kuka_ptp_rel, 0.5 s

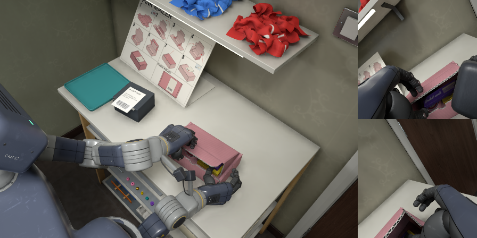R joints 60 -17 -58 123 -19 -41 79, 510 -198 92, 83 42 -37, 45 -89 0, 53, tips 15 13 125, 24 81 126, 6 80 125, -10 41 62, -22 40 57. L joints -23 50 -43 102 -19 -111 52, 458 -87 155, 34 1 -94, -94 -2 -34, 29, tips 15 -25 124, 24 -69 126, 7 -69 125, -10 -41 66, -21 -39 60. Torso joints 463. Base. Camera 14 -400 925, 52 40 -76, 65 -76 4

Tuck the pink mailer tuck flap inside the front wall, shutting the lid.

R: PTP_REL {A1 -1.86, A2 18.60, A3 11.14, A4 5.12, A5 28.27, A6 -24.29, A7 -17.44}
R: GRIP(62.3)
R: SET_middle({middle_x 0.0, middle_y 1.6, middle_z -0.2})
R: SET_ring({ring_x 0.0, ring_y -0.2, ring_z 1.4})
L: PTP_REL {A1 0.02, A2 0.00, A3 0.02, A4 -0.05, A5 0.03, A6 0.06, A7 -0.01}
L: GRIP(28.8)
L: SET_middle({middle_x -1.0, middle_y 0.4, middle_z 0.3})
